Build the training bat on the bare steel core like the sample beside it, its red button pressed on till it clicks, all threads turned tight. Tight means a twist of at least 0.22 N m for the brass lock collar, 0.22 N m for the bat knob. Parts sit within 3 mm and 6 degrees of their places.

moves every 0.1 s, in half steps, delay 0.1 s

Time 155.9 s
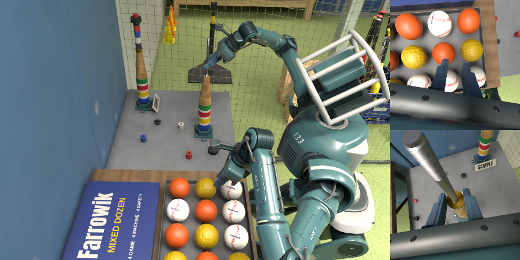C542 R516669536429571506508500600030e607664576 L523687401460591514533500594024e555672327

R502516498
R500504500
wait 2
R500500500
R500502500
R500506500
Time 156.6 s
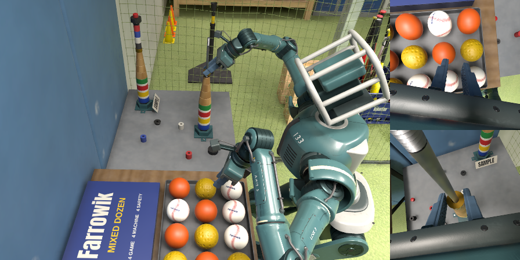C542 R516674536430571506508500600030e608667576 L523687401460591514533500594024e555672327

R500508500
R500508500
R500510498
R500500500
R500500500
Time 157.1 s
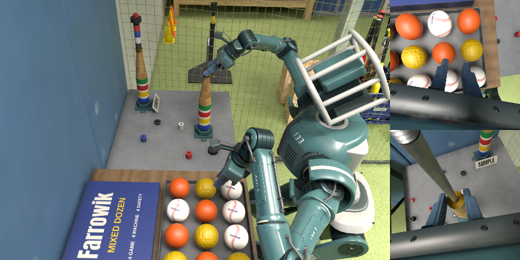C542 R516675536429570506508500600030e608667577 L523687401460591514533500594024e555671327

hold
hold
hold
hold
R500500500498522500500
R502502500498550500500
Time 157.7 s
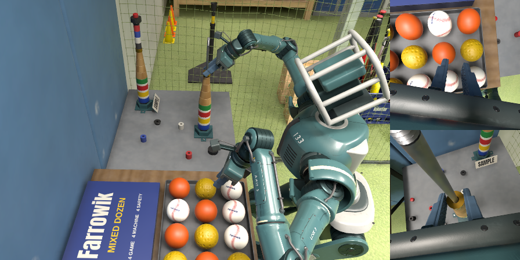C542 R516675536429571506508500600030e608667577 L523687401460591514533500594024e555672327

R502502502500580500500
R502502504500598500500e410438449
R502502504498606500500e410418429
R504502502500610500500e424398410
R506502503500610500500e440394396
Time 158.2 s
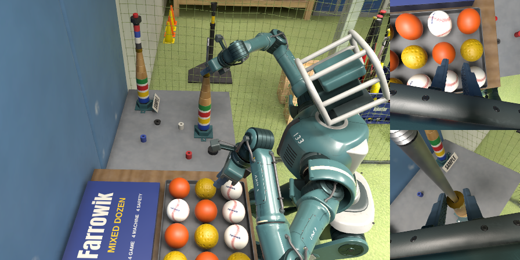C542 R517675537455571554577500564030e591654566 L523687401460591514533500594024e554672327

R508502503500608500500e449404387
R506500503500592500500e462426396
R506500501502570502500e472450415
R504500500502538502500
hold
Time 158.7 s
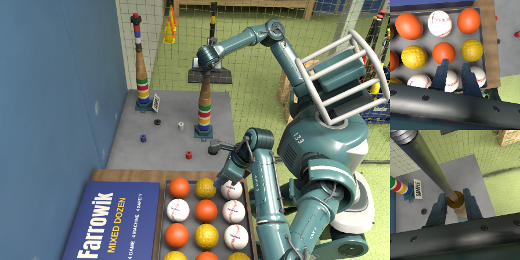C542 R518676538506571570600500491030e579633541 L523687401460591514533500594024e554672327

R498500502500502500500
hold
hold
hold
R500500500500500500513
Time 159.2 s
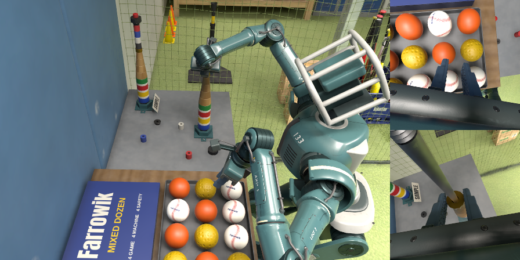C542 R518676538508571570599500489030e578632539 L523687401460591514533500594024e555672327

hold
hold
hold
R500500500500496500500
R498500502500474500500e523492514
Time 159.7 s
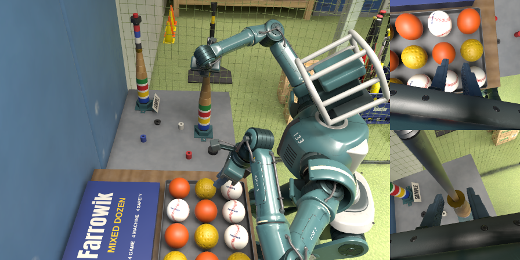C542 R518676538508571570599500488043e578632539 L523687401460591514533500594024e555672327

R496500504500450500500
R494502503500422500500
R490502501498400500500
R490502499498390500500e597538598
R492502495498388500500e601560600
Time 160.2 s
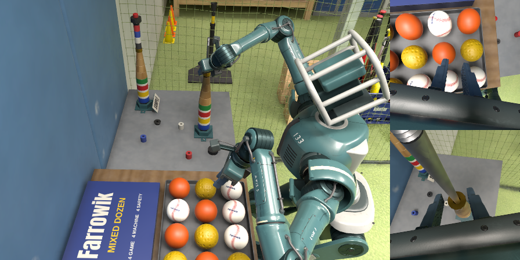C542 R517676538465571561587500549043e590633551 L523687401460591514533500594024e555672327

R493502491500390500500e594582593
R495502489500390500500e585596580
R497502490500396500500e571594561
R497502490500404500500e550580541
R499500492500406500500e532564527
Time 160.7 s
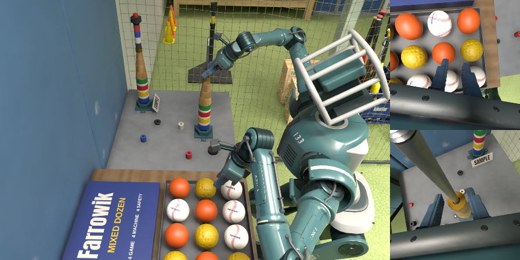C542 R516676536430571506509500600043e613653573 L523687401460591514533500594024e555672327

R501500492500406500500
R503500492500406500500
R505500490500404500500
R507500491500402500500
R509500491500396502500
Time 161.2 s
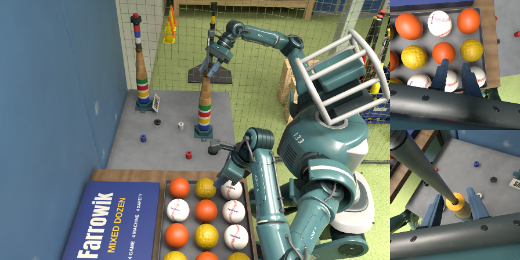C542 R516676534449571452432501573043e614664577 L523687401460591514533500594024e555672327

R509500493500392502500
R509498495498406502500
R506498497498430500483e423484465
R504500500500482500500
R498500500502532500500
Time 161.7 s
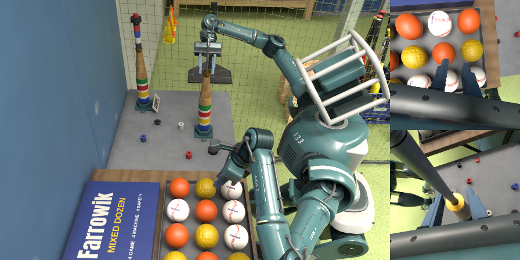C542 R518676533497570429400501506036e592661570 L523687401460591514533500594024e555672327

R494502503502574500500
R489502505502598500500
R491502507500604500500
R493502509500602500495e577504513
R493502509500598500500e556488503
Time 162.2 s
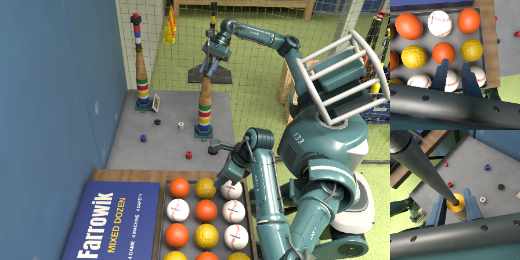C542 R516676534451571449429500570030e610664576 L523687401460591514533500594024e555672327

R495504508500594500500
R497504508500592500500
R499504510500592500500
R501504510500594500500e471430469
R501504510500600498500e453404449
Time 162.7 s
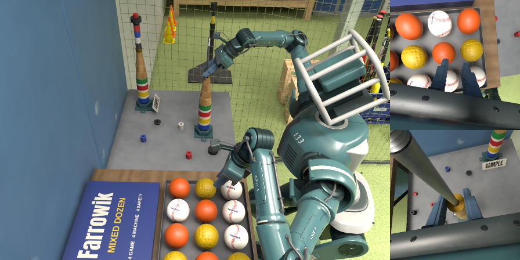C542 R515676536429570502504500600030e616658575 L523687401460591514533500594024e555672327

R505504511500606498500e432394429
R507502511500612500500e414400411
R509502509500614500500e403416400
R510502505502614500500e398438394
R510500503502612500500e399462396
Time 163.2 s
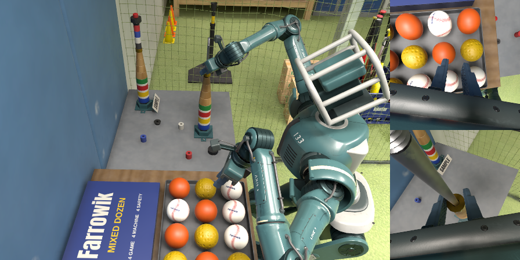C542 R517676539462571559584501554030e599634557 L523687401460591514533500594024e554671327

R510500501502598500500
R508500499502578500500
R506500499502548500500
R502500498
R500500500500504500500
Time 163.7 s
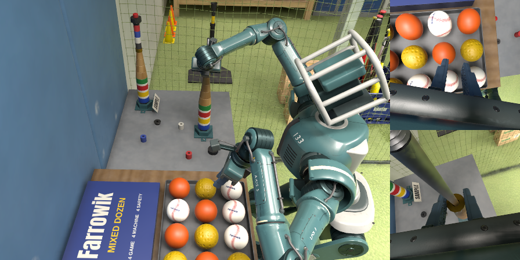C542 R519676539507571570599500489030e580630538 L523687401460591514533500594024e554671327

hold
R500500500500500500513
hold
hold
hold
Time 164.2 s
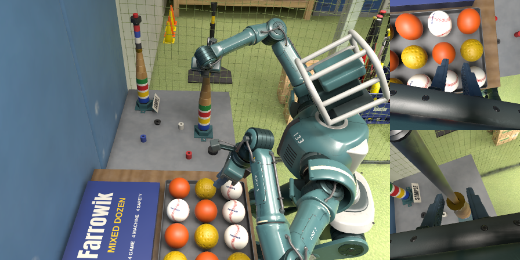C542 R519676539508571570599501489042e579630538 L523687401460591514533500594024e555672327

hold
R498500500500482500500
R496500500500458500500
R494500501500430500500
R490500499498406500500
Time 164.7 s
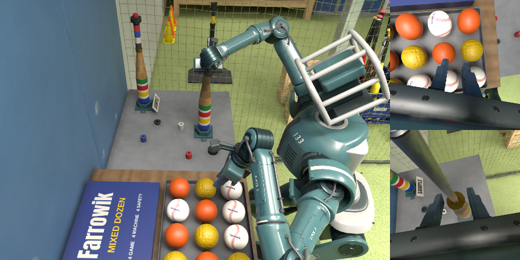C542 R518677539498571571600500502043e582630541 L523687401460591514533500594024e555672327

R488500495498392500500
R491500493500390500500e588568607
R491500491500388500500e588590605
R493502491500390498500e586598589
R497502490500394500500e576596567
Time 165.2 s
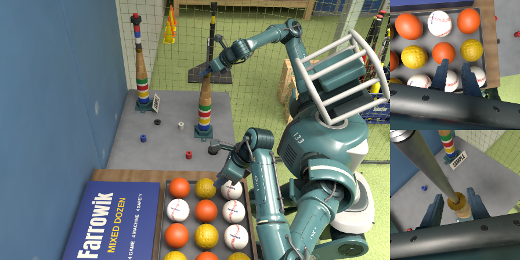C542 R516676537438571535550501587043e604642565 L523687401460591514533500594024e555672327

R499502490500400500500e558586548
R499500492500404500500e537568530
R499500490500406500500e516550518
R503500490500406500500e493534509
R505500490500406500500
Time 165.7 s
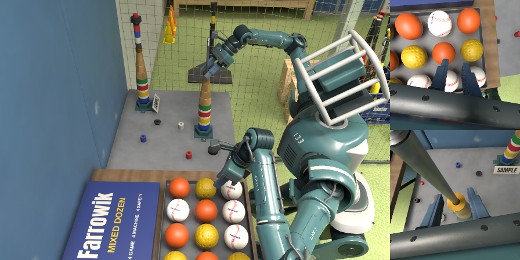C542 R515676535434571475465501594043e617662576 L523687401460591514533500594024e555672327

R507500493500404500500
R507500493500398500500
R509500493500394502500
R509500493498402502500
R508498497498420502482e413482464
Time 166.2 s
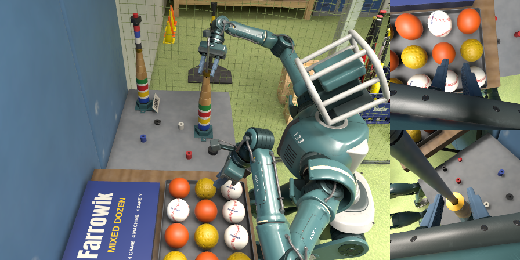C542 R517676533473571435408501540043e603663574 L523687401460591514533500594024e555671327

R504498498500464502500
R500500500502518500500
R496502504502564500500
R491502505502594500500
R489502507500604498500
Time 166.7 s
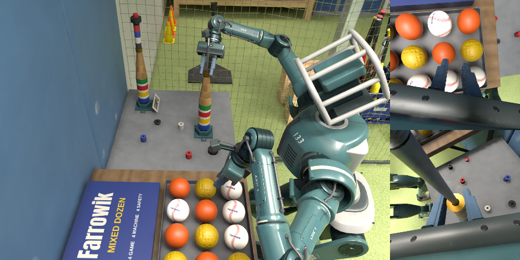C542 R517676533475571434406500535030e599662573 L523687401460591514533500594024e555671327

R491502507500602500500e579506516
R493504507500596500500e560494506
R495504508500594500500e536486499
R497504510500590498500e513474493
R499504510500592498500
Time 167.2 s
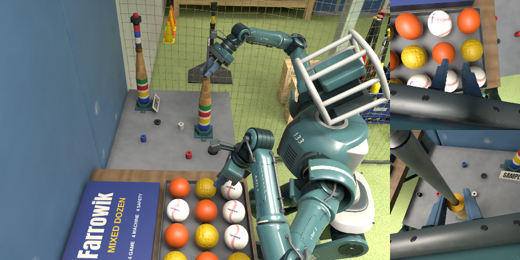C542 R515676535433570477467500595030e617663577 L523687401460591514533500594024e555672327

R499504508500592500500e474436473
R501504508500596498500e458414458
R503504510500604498500e436398436
R505504511500610500500e419400418
R507502509500612500500e407412403
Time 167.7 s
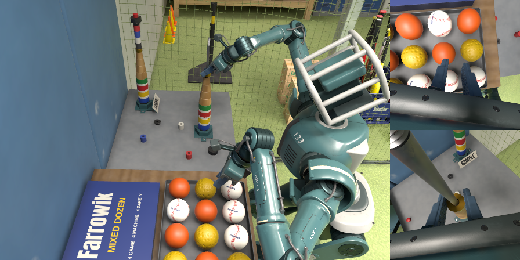C542 R516676537439571536551500586030e609645568 L523687401460591514533500594024e554672327

R509502507500614500500e399432396
R512502505500612500500e399456398
R510502501500604500500
R508502499500584500500
R506500497500558500500
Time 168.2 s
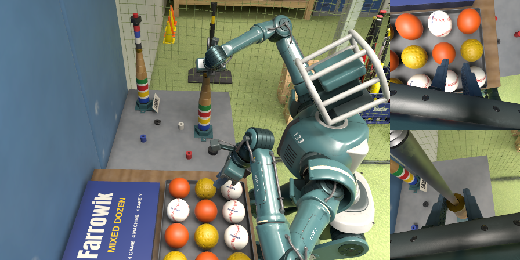C542 R518677539489571570599501515030e586630544 L523687401460591514533500594024e554671327

R502500496500528500500
hold
hold
R500502500
R500502500500500500513
